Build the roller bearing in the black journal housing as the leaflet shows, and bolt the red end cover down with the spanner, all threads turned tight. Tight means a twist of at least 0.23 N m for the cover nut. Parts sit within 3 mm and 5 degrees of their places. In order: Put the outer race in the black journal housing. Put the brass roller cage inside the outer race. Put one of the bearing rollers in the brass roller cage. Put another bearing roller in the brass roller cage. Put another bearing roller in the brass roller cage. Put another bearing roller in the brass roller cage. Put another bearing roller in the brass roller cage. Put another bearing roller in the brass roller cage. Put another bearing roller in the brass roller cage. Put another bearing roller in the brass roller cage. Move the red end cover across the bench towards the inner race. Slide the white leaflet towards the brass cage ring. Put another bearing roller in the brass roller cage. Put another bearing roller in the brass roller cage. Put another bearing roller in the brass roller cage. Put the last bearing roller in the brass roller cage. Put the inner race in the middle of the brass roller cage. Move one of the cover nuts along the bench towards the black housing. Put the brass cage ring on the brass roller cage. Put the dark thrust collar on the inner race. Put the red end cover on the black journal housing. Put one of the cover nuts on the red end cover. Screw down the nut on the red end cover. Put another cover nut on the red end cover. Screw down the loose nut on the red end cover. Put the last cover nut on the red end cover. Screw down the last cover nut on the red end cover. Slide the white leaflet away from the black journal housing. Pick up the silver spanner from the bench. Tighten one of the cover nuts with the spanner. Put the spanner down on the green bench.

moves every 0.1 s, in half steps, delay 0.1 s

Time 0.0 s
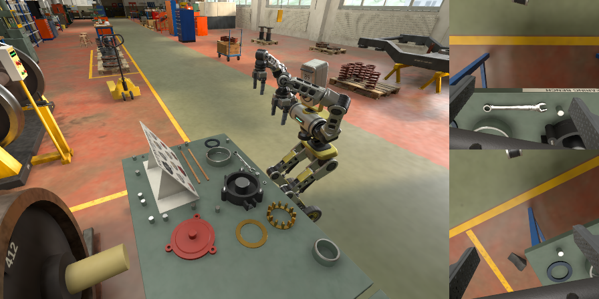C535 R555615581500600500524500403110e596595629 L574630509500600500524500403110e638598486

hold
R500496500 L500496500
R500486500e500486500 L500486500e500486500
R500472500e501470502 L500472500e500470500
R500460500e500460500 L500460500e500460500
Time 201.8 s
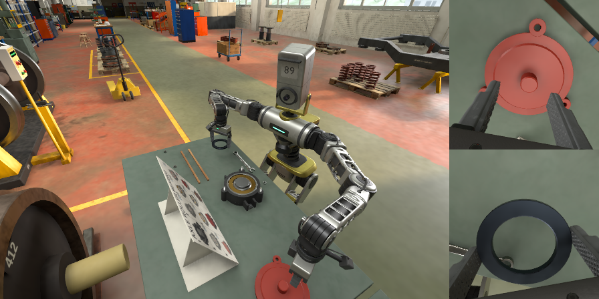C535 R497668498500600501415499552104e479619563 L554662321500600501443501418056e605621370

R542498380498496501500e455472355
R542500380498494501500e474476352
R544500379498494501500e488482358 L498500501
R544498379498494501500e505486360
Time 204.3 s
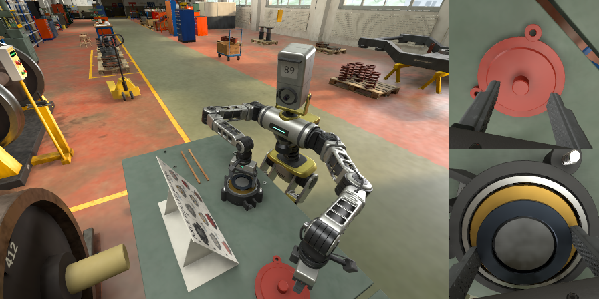C535 R521676433500600500410500544104e482617494 L554662320500600501446501416056e604621370

R500508500
R500506500
R500506500
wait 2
R500498500500500500500
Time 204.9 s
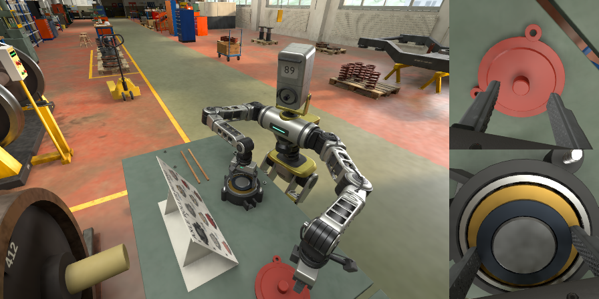C535 R521677433500600500410500544104e482617494 L554662320500600501446501416056e604621370

hold
hold
hold
R500504500500500500510 L495506503
R500506500 L486518507497500499500
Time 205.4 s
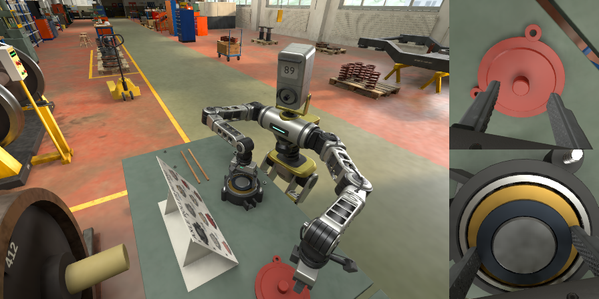C535 R522677433500600499410500544110e482617494 L554662320500600501446501416056e603621370

R500506500 L473538514
R500500500499500498500 L467556519
R500490500 L471568517
R500478500 L483570511
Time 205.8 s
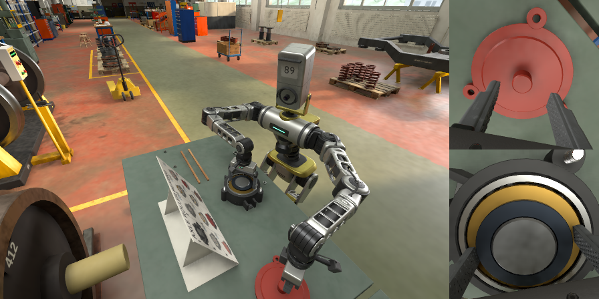C535 R521677433501600499410501544110e482617494 L548674323500600500446500416056e602626370

R498464501 L493568504
R493456504 L500562500
R477470516500496500500 L500542500
R457490531500492500460 L500522500
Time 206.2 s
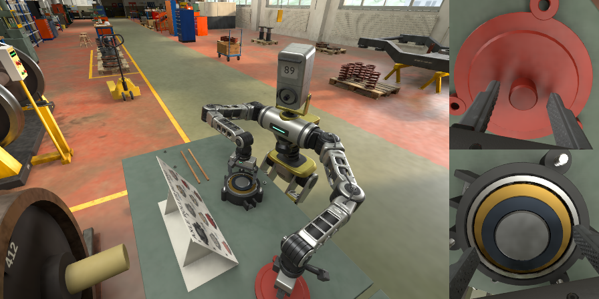C535 R519669435500600499410501543110e481614497 L547687324500600500446500416056e602632370

R432500551500490500460 L500510500
R412502565502488499460 L500502500500502500464
R402500572502486499462
R399500574501484502500
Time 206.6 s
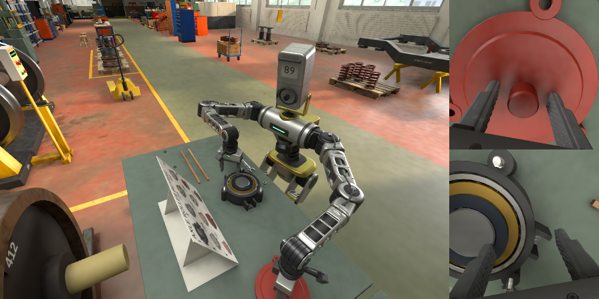C535 R501669448501600499406501534068e474616515 L547688324500600500445500416031e602632370

R399502574501484502500
R399502574500486500500
R399500574500486500500
R399500574500484500500e506504578
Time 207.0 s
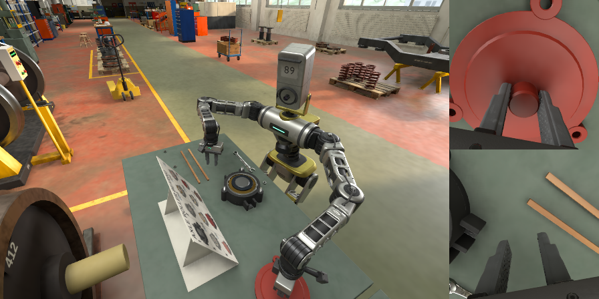C535 R478669464501600499403501523032e472619537 L547688324500600500445500416031e602632370

R399502574503484501500 L500490500
R399502574501484502500 L500476500
R399502574500484500500 L499442498
R399500574500484500500 L498414501498500501500
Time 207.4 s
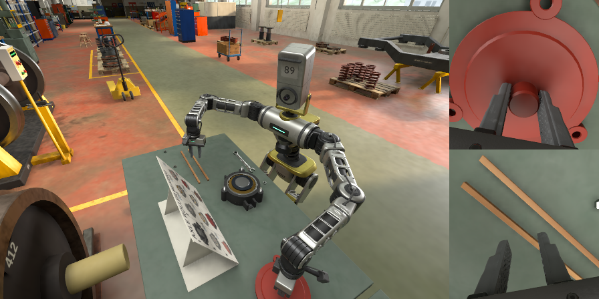C535 R456670481501600499401501511032e474621551 L547683324501600500445500416031e602630370

R400500576501484502500 L497400511498504501500
R400500576501484502500 L496406522500510500500
R399500574500484500500 L488434551500526500500
R399502574500486500500 L481466582500544500500
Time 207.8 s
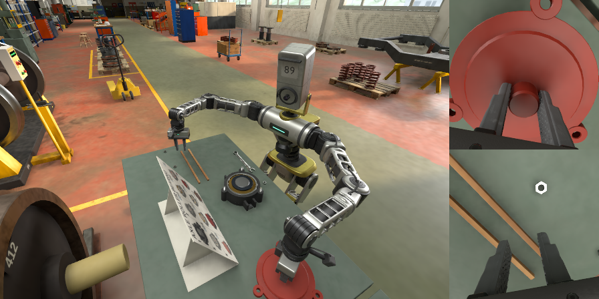C535 R433670497501600499400501499032e475622555 L545665330500600499437500422031e604623370

R398502573501484502500e496494484 L475486605500558500500
R400500572501484502500e493490470 L473494619502566499500
R413502563501486502500 L473496624502568499500
R431508549501490502500 L472498625502568499500
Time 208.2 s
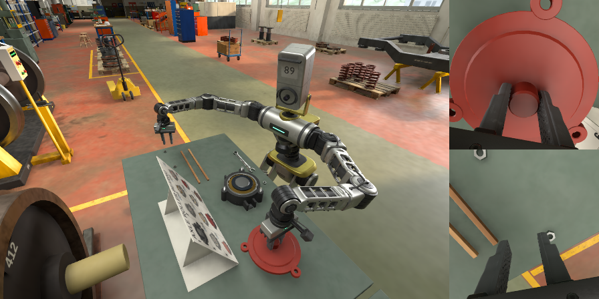C535 R412670513502600500401502489032e474621549 L540663354500600499408500460031e609624369

R456526529499494503500 L471498627502568499500
R480540510499496503500 L471498627502568499500e471496504
R492544502501498502500 L471498627502568499500e464496505
R497538499 L470498626502568499500e453496509
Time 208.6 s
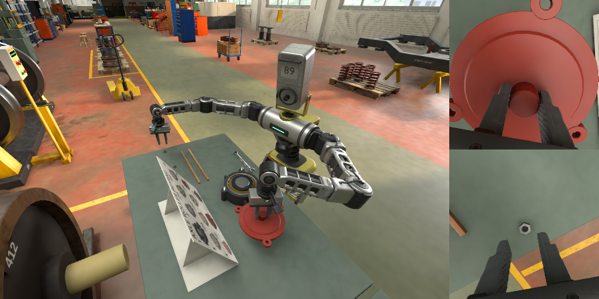C535 R406677517501600500401501485032e472624544 L534664382501600499401501511031e603624370

R501522497 L470498626502568499500
R502510499 L472496625502568499500
L472494625501568502500e430490522
L473498624503568501500e424474532
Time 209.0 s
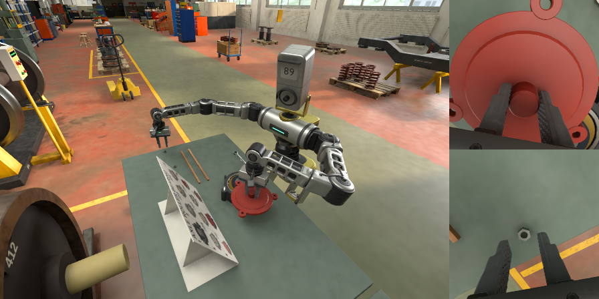C535 R406681517501600500401501485032e472626545 L527664409500600499420501560031e588623374

L474498617502564499500e426478536
L477498604500556500500e430492538
R500498500 L482496574500540500500e448496531
L491498543500522500500e470498520
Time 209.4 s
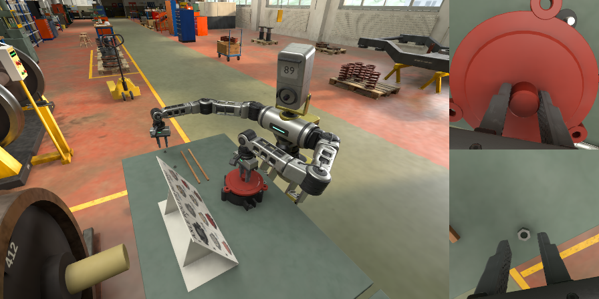C535 R406681517501600500401501485032e472625545 L522664431500600499451501587031e573620382

L496502518500510500500e487500509
L500506504e498502501
Le500502500
hold
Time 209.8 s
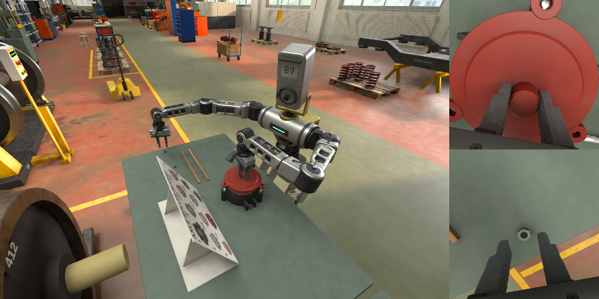C535 R406681517501600500401501485032e472625545 L522666433500600499455501589031e572621383

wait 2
L498498501
L496502502503500501500
L496504502
L498506501
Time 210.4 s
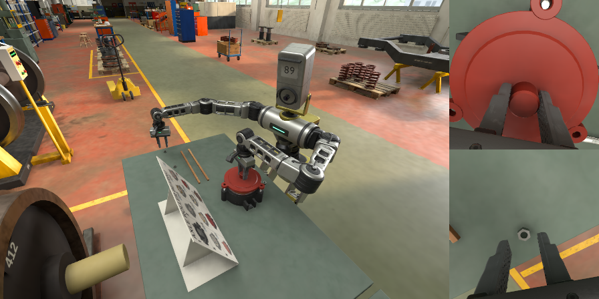C535 R406681517501600500401501485032e472625545 L521666433500600500455500589031e572622383

L500506500
L500506500
L500508500
L500508500
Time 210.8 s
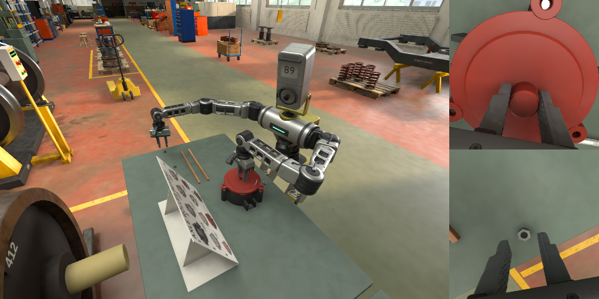C535 R406681517501600500401501485032e472625545 L521669433500600500455500589031e572623383

L500506500
L500506500
L500508500
L500508500
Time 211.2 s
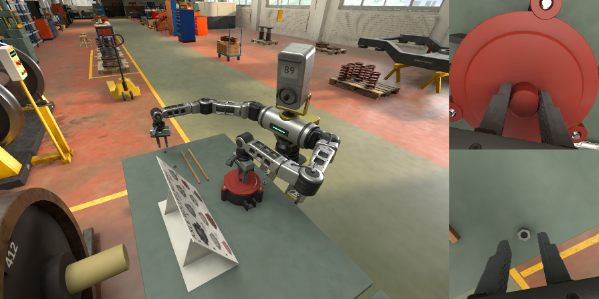C535 R406681517501600500401501485032e472625545 L521671433500600500455500589031e572625383

L500506500
L500504500
L500506500
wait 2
L500496500
hold
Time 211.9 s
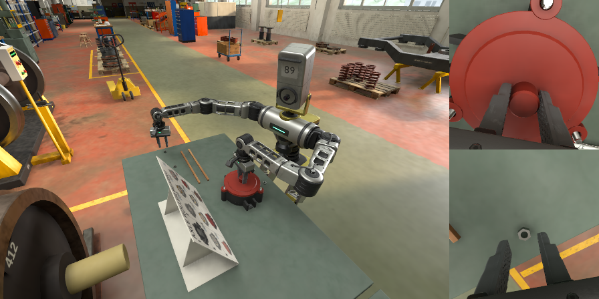C535 R406681517501600500401501485032e472625545 L521672433500600500455500589031e572625383

hold
hold
R501504502 L500506500500500500519
R500510504 L500510500
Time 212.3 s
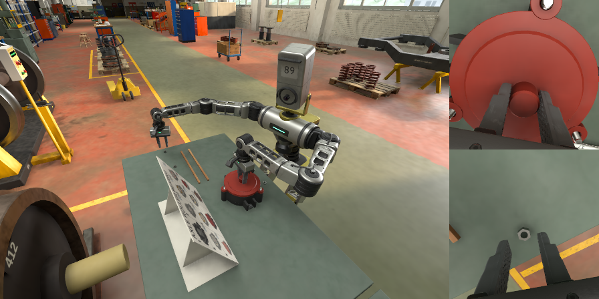C535 R406681517501600500401501485032e472626545 L521672433500600500455500589040e572625383

R500524509501502502500
R500536509 L500504500
R501542506 L500494500
R501540502 L500480500
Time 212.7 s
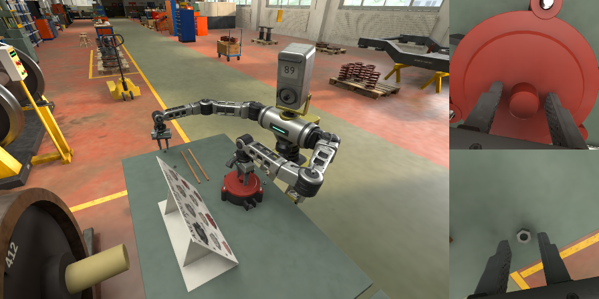C535 R406688519500600500401500486032e473628546 L521672433500600500455500589050e572625383

R500528500 L502468499500498500500
R499514498 L508464494
R499504498 L522478473500492500500
L539492453500484500482
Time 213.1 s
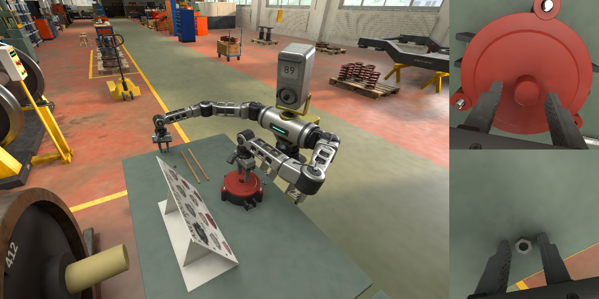C535 R406692519500600500401500486032e473630546 L523666431500600500453500588050e575622381

L559498431502476499500
R500500500500500500481 L573500415502470499500
L580500405499466498500
L581498404499466498500
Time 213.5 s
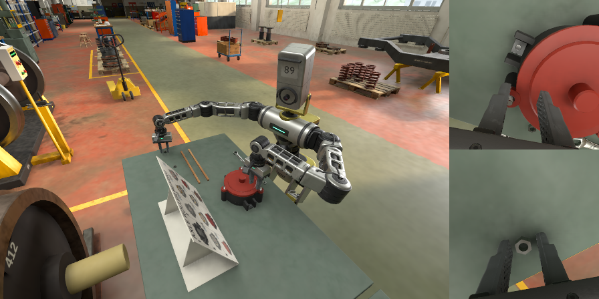C535 R406692519500600500401500486016e473630546 L538666413500600500435499576032e596623371

L581498404499466498500
L581500407499466498500
L572500416499470498500
R500498500 L560498429499476498500
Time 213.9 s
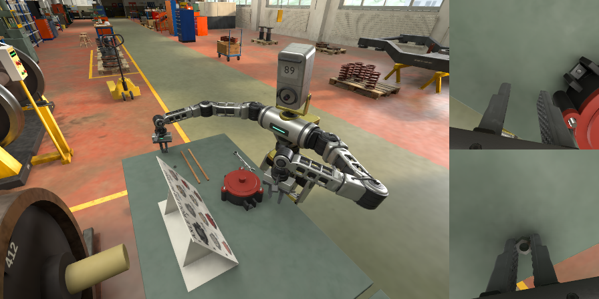C535 R406692519500600500401500486017e473630546 L556665393500600500418500557032e622625370

R500492500 L539498453500484500500
R500478500 L518500477500492500500
R500448500 L505500493
R500420500
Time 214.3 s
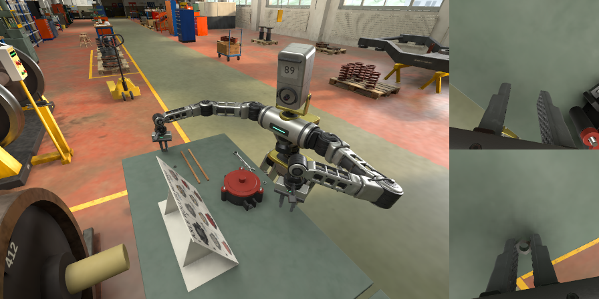C535 R406686519500600500401500486017e473628547 L561665387500600501414500550032e630626371

R504404498500498500500
R512402494500492500500
R537424481500474500500
R562454468500456500500
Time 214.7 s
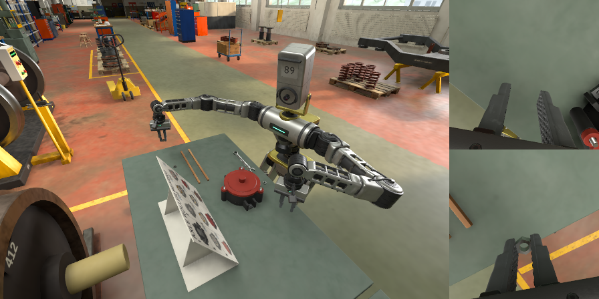C535 R410666517499600500403499477017e474620550 L561665386500600500414500550032e630626371

R585480456499438498500
R601494446501428497500
R608500443501424497500 L500500500500498500500
R609502442499422498500e510498524
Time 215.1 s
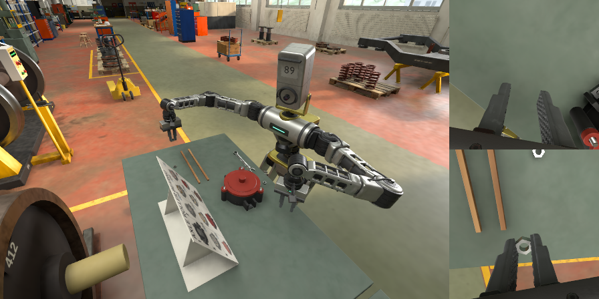C535 R431663506499600500427500432017e477621560 L561665387500600500413500550032e630626371

R609502442499422498500
R609502442499422498500
R609502442501422497500
R609500442501422497500
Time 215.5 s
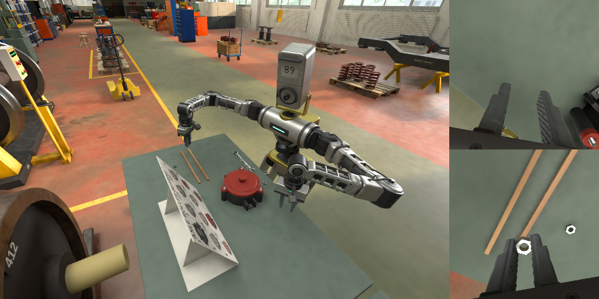C535 R455663493499600500477500403017e478620561 L561665387500600500413500550032e630625371

R609502442501422497500
R609502442499420498500e487488462
R609502442499420498500
R609500442501422497500
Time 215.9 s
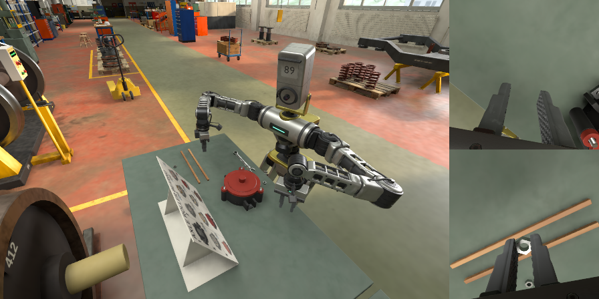C535 R478663481499600500536500407017e475618552 L561665387500600500413500550032e630626371

R609500440501422497500
R609500442501422497500
R609500442499424498500e493488403
R606500444499426498500e500484399
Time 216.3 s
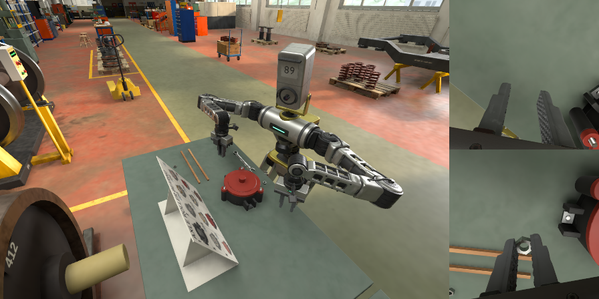C535 R502663468499600500582501443017e472616533 L561665387500600500413500550032e630626371

R599500447499430498500e507488400
R586500454499438498500e513494408
R560500467499456498500
R534500483499476498500
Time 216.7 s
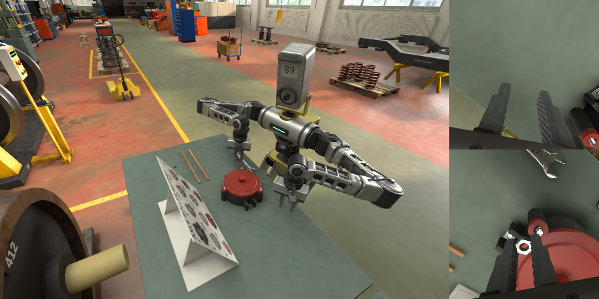C535 R521663459500600500599500485017e474614513 L561665386500600500413500550032e630626371

R514500493499490498500
hold
hold
hold
R500502500
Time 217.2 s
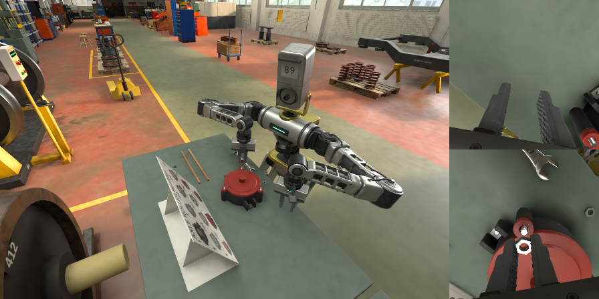C535 R523663458501600500599499490017e475614512 L561665387500600500413500550032e630626371

R500506500501500502500
R500514500
R500520500
R500522500
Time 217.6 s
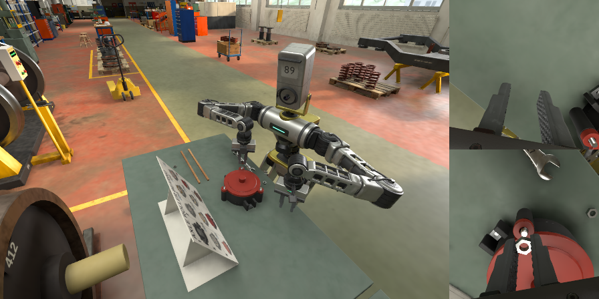C535 R523666458500600500599500490017e475615511 L561665387500600500413500550032e630626371

R500522500
R500522500
R500520500
R500514500
